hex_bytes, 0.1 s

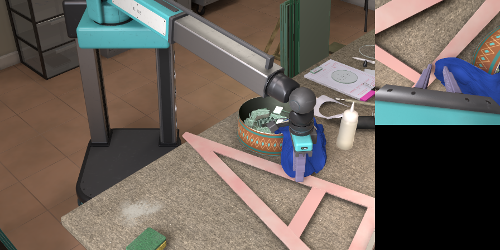R 327 1011 1137, 8 100 2, 2 -2 100, 38. Camera 1817, -1 59 81, 100 1 0

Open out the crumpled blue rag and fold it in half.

8008007FA800800800FFF
